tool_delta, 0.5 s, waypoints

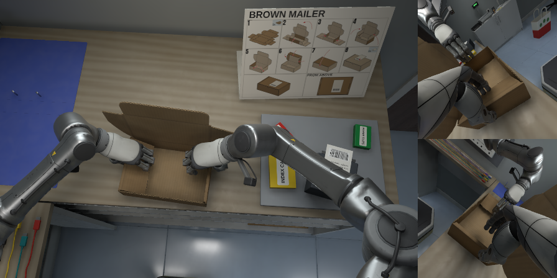R -3 917 229, 1 100 0, -100 1 2, 49, tips 13 18 134, 25 84 135, 6 83 135, -11 84 132. L -219 965 257, 3 100 0, -99 3 14, 49, tips 13 -18 134, 25 -83 135, 7 -83 135, -12 -83 131. Base. Camera 1882, 0 94 33, 100 0 0

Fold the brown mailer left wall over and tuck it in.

R516544488508500508501t500500500m500500500r500500500 L500506517495500500489t500492499i500505500m500502500r500505500 B500500500
